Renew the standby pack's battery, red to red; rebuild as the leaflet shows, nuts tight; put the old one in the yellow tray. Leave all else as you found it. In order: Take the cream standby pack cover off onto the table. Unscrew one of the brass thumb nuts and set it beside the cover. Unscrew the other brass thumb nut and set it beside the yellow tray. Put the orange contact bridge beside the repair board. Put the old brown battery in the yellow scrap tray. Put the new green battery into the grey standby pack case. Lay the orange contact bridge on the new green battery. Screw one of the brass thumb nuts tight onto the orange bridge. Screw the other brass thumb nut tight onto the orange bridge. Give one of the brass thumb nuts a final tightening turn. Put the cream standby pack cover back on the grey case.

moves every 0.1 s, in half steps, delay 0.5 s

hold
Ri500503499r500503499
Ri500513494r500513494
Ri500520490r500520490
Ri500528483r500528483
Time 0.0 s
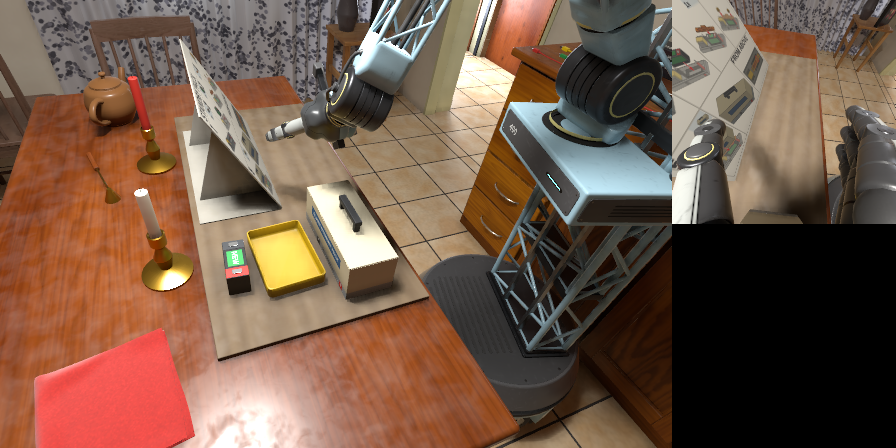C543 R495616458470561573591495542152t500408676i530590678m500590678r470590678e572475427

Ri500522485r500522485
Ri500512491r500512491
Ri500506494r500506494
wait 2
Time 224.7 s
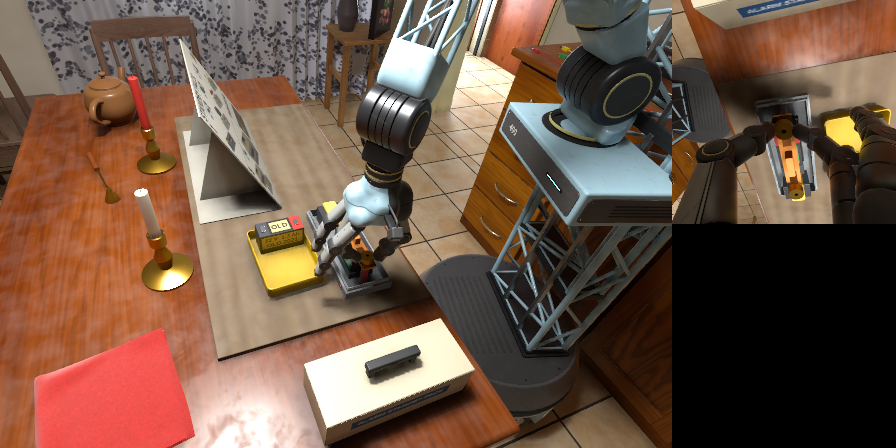C543 R526638381500600500401500486021t500477675i530595676m500521678r470594676e571475433

Rt500493500i500517491m500506500r500516491
Rt500496500i500517490m500504500r500521488
R500496502t500499500i500516489m500501500r500519487
R500476502i500514490r500514490
R502452500500504500500i500511491m500498500r500509493e528478521
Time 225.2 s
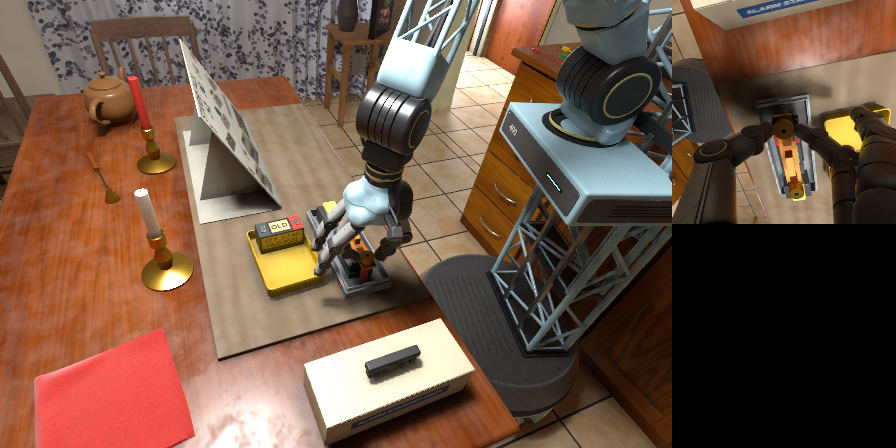C543 R526637381500600500401500487027t500474675i530595676m500524678r470595676e571475433

R503428492494520501500m500499500e547464527
R504416479488540501500t500505499i500501500m500491498r500499501e561458526
R509426451482554504500t500501500i500502499m500499500r500500499
R516446424480560504500m500498500r500501499
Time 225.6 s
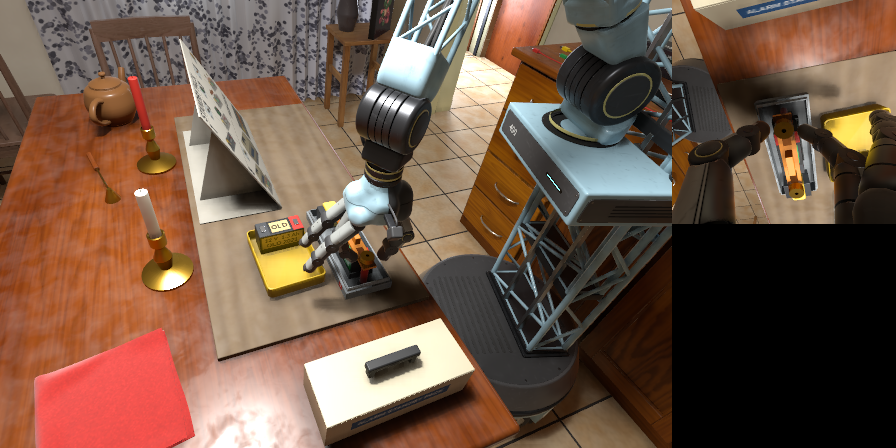C543 R526637382500600500401500487037t500469676i530616664m500529678r470618662e571475433

R518466409483558506500t500508498i500497503m500489496r500499500
R517476412485552506500t500500501i500499500m500501501r500503497
R517480418487546507500t500500501i500500499m500503501r500505496
R514484426489538507500t500498501i500502498r500503497e528494463
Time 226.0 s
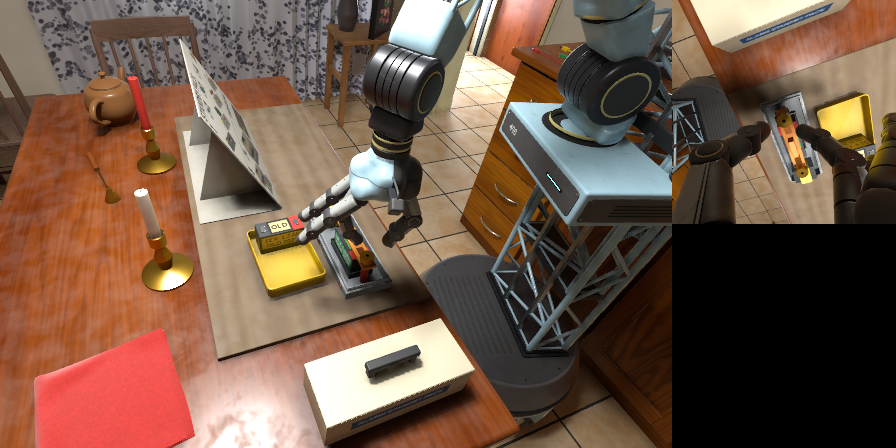C543 R526622379498600495400498506030t500471675i530623658m500524677r470623658e580468438

R513486434491532509500r500504496e526494465
R510486443491532509500
R512488442491532509500
R512490444493530507500
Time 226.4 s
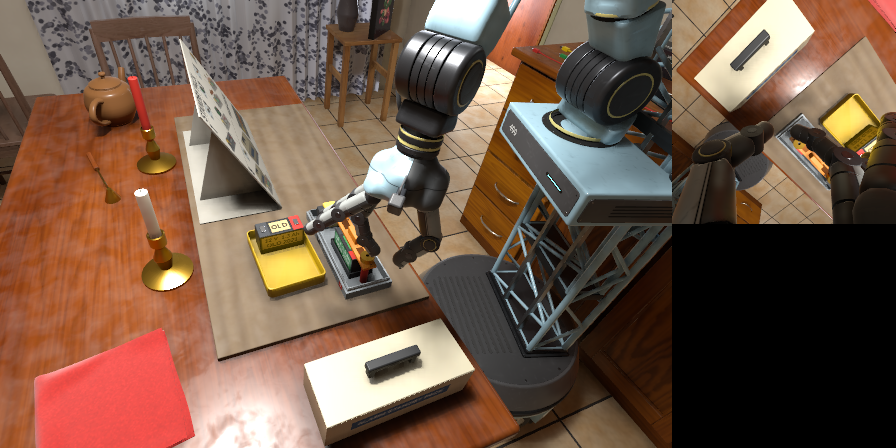C543 R529615361490598485410497544023t500474675i530622659m500520677r470620661e590464431

R511494451495528509500e524502461
R509494453495528509500
R511494453495528509500
R509500457495528509500
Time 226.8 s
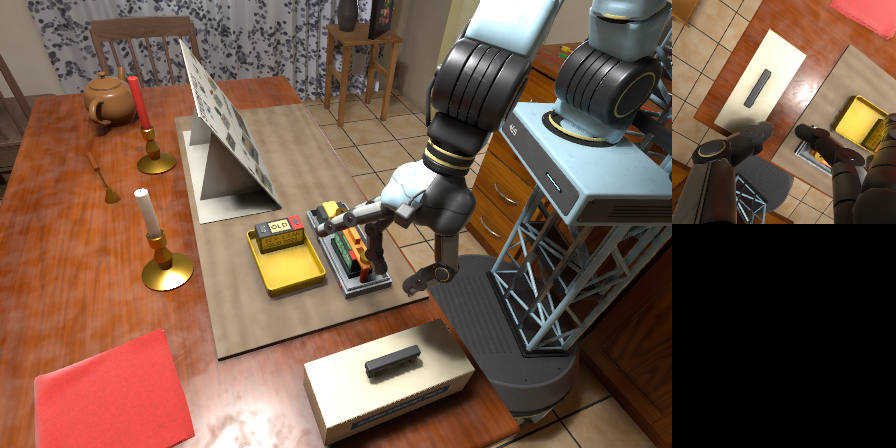C543 R532612348481597483424496565029t500472676i530625657m500525678r470624657e595463423

R508514467497526508500
R506524477497526508500
R506528479497528508500
R504530483497526508500
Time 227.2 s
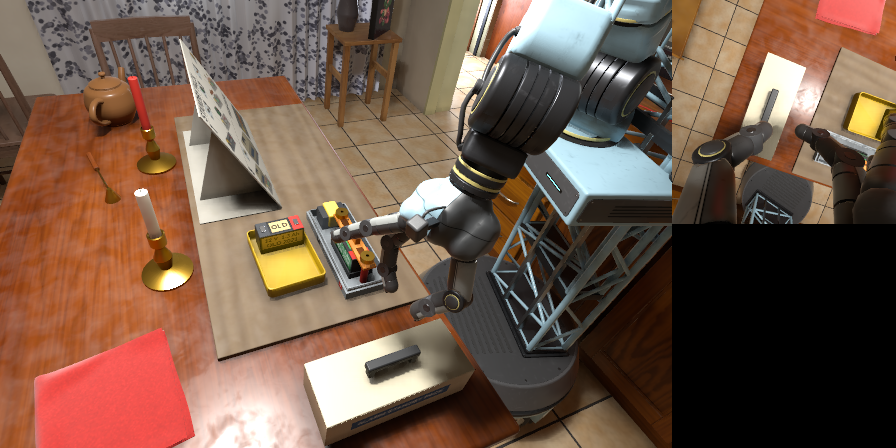C543 R534611337472595484439496579029t500472676i530625657m500525678r470625657e601463415

R503534490499520508500e533520436
R502532498501512506500e528518447
R502518500e519510468
hold
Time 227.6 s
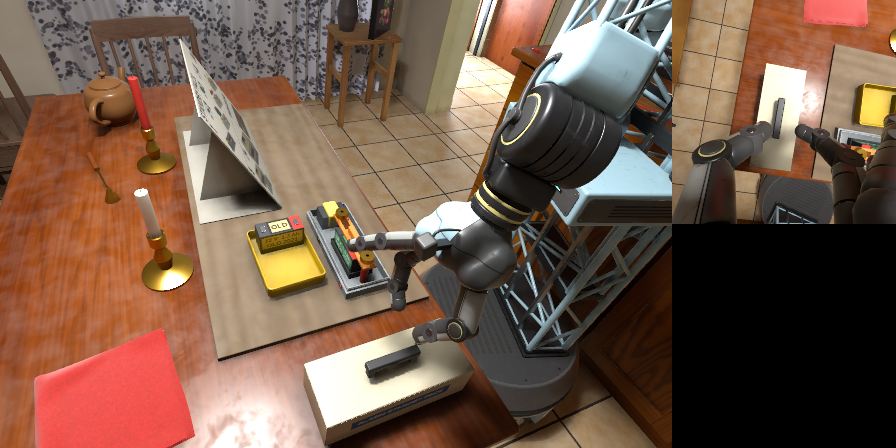C543 R535614331465593488456495589029t500472676i530625657m500525678r470625657e607465404

hold
hold
hold
hold
